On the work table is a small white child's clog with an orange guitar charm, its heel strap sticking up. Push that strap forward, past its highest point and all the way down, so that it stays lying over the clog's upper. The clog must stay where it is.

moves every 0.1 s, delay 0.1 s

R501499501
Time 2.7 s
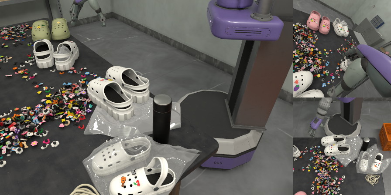C537 R444571459500600500401500511093t515490622i521603619m504605623r487605619l472601598e493524473

R502499498
R505500493500499500500
R510501482499498499500
R516502472498497499500
R521502461497497499500
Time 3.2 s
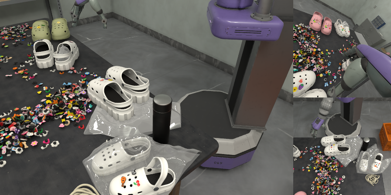C537 R446571455501600499400501509093t515490622i521603619m504605623r487605619l472601598e494525471

R525503453497496499500
R527504449497495498500
R528504447497495498500
R528504447497495498500
R528504446497495498500
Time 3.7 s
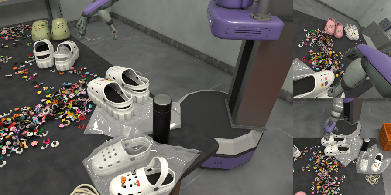C537 R458574431503600496400503502093t515490622i521603619m504605623r487605619l472602598e503526456

R528505448497495498500
R529506447497495498500
R528507447496495498500
R527508448496495498500
R527509449497495498500
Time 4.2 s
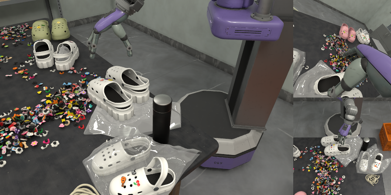C537 R471576408506600492400506495093t515490622i521603619m504605623r487605619l472602598e512528436

R528510448497495498500
R528511448497495498500
R527512448496495498500
R527514449496495498500
R526516450497495498500
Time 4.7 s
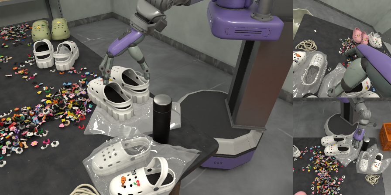C537 R484582382510599488401508486093t515490622i521603619m504605623r487605619l472602598e520532417

R526519450497495498500
R526521451497495498500
R525525452496495498500
R524529455496496498500
R521532460497496498500
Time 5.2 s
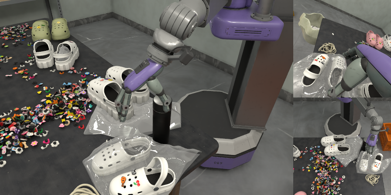C537 R498593355515598485403511477093t515490622i521603619m504605623r487605619l472602598e527541398

R517532467497496499500
R512527477497497499500
R508519486498498499500
R504510494
hold
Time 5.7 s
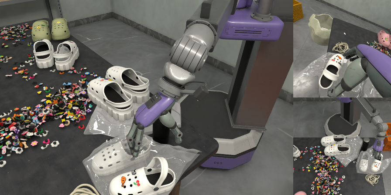C537 R505606342518597482405512472093t515490622i521603619m504605623r487605619l472602598e532553386

hold
R500499501
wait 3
R500498501
R500498502
hold
hold
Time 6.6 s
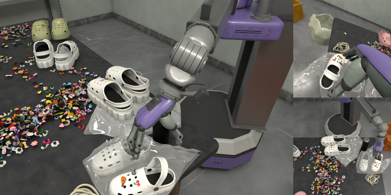C537 R505607342518597482405512472093t515490622i521603619m504605623r487605619l472602598e532554386

hold
R500503499498499500500
R499508497496499500500
R498517495494499499500
R497523493492500498500
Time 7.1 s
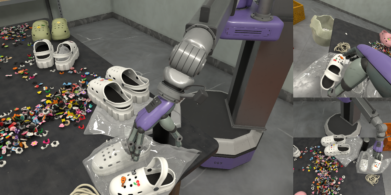C537 R505609341518596479405511470093t515490622i521603619m504605623r487605619l472602598e532556387

R496526492490499498500
R495526493490499499500
R494522495492500499500
R494517496
R494512497498500500500
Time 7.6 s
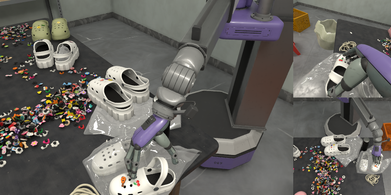C537 R503621337521592467406510468093t515490622i521603619m504605623r487605619l472602598e529569389

R495509498
hold
hold
hold
R496498500499501494500t500502500i500499501m500498500r500498500l500499501
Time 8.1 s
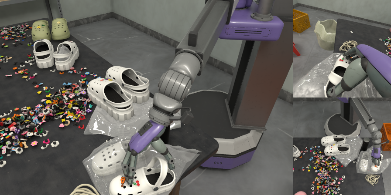C537 R501624336521592466406509468093t515490622i521603619m504605623r488605619l472602598e527573388

R492496500498502488500t500505500i500496501m500495500r500495500l500497502
R490495500497502485500
R490495500496503486500t500505500i500495502m500495500r499495500l500497502
R491497500495503488500t500505500i500494502m500495500r499495500l500496502
R492498500495503489500t500506500i500494502m500495500r499494500
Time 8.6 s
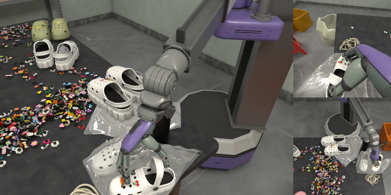C537 R498622336535585461408525471088t515496622i521598621m504599623r488600619l472598600e518570389

R492499501495503490500i500496501m500495500r499494500l500497502
R493499500495504490500t500506500i500496501m500494500r499494500l501496502
R493500500495504491500i500495501r499494500l501494502
R493501500495504492500t500505500i500495501m500494500r499494500l500496502
R493501500495504493500t500507500i500495501m500495500r499494500l500497501
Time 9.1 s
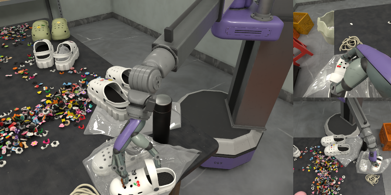C537 R494621335545576452411536473072t515503622i521590623m504591623r489590619l472591604e510571391

R494501500495505494500t500510500i500495500m500494500r499494501l500497501
R495502501495505495500t500510500i500496500m500495500r499494501l500494502
R495502501495505496500t500508500i500496500m500494500r499495500l500493502
R495502501497505496500t500506500i500495500m500495500r499495500l500493502
R495502500498504497500t500506500i500493500m500494500r499495500l500492502
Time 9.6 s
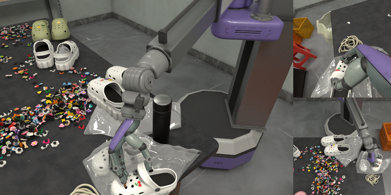C537 R492621335547569444412541477055t515514622i521584623m504584623r489580619l472585606e507573393

R496502500499503499500t500506500i500491500m500495500r499496500l500496501
R496502500499502500500t500506500i500495500m500494500r499496500l500497501
R497502500499502501500t500506500i500495500m500495500r499496500l501495501
R497502500499503502500t500506500i500494500m500494500r499497501
R497502500499503504500t500503500m500495500r499497501l500494500
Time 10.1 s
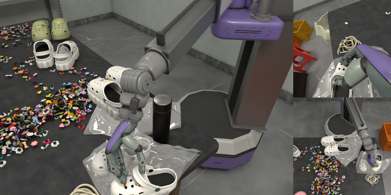C537 R489622334544567440411542480036t515523622i521574623m504575623r488571619l472575608e505575394

R498502500499503505500t500504500i500494500m500495500r499497501l500496500
R499502500500502504500t500500499i500496500m500495500l500496500
R501501500t500502499i500499500m500501500r500499500l500496500
R502500501500501501500i500502500r500501500l500499500
R504499501t499502500i500504500r500504500l500503500
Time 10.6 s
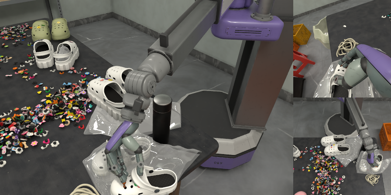C537 R488623334539568438409537483031t516523622i521567623m504569623r488566619l472568608e508576394

Rt499501500i500504500r500506500l500506500
Rt499500500
Rr499505500
hold
Rr499505501
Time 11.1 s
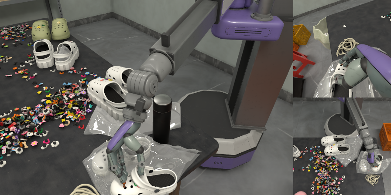C537 R489623334538569438408536484033t515524622i521572623m504571623r488570619l472574608e509576394

R500498501t500497500i500502500m500503500r499507501l500502500
R499494501r499508501
R498487501i500502500r499508501
R498479501499500501500t500496500i500505500m500504500r499510500l500504499
R499470502498500504500t500493500i500508500m500507500r500507500l500507499
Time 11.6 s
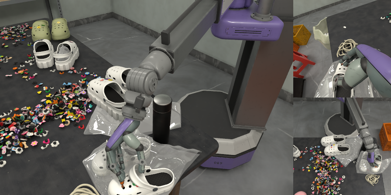C537 R488620334538569438408536484038t515521622i521574623m504574623r487578620l472576607e509574394

R501463504497500508500t500490500i500510500m500510500r501506500l500509498
R503460505497500512500t500488500i500511500m500511500r501506500l500510497
R506461507496500514500t500488500i500511499m500511500r500508500l500510497
R508468507496500513500t500488500i500511499m500511500r500510500l500510496
R509476506496500511500t500489500i500510498m500511500r500511500l500508497
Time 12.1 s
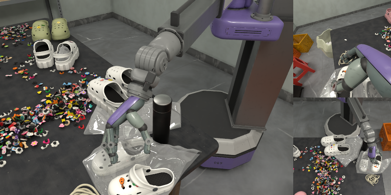C537 R489603336527571435404520482068t515506622i521590623m504589623r487590620l472590604e514562398

R506485504497500507500t500489500i500510498m500512500r500510500l500508496
R503493503t500489500i500509498m500511500r500510500l499508496
Rr500507500
R501499501500500500500
hold
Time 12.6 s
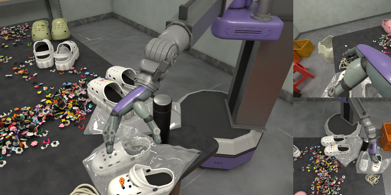C537 R491598337521571432402511482093t515490622i521602619m504605623r487605620l471601599e520559401

Ri500501500
hold
hold
hold
hold
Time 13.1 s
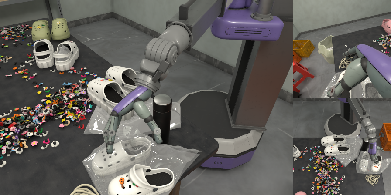C537 R491598337521571433402511482093t515490622i521603619m504605623r487605620l471602598e520559401

hold
hold
hold
hold
hold
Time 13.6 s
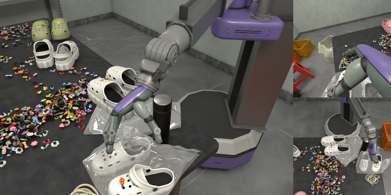C537 R491598337521571433402511482093t515490622i521603619m504605623r487605620l471602598e520559401

done
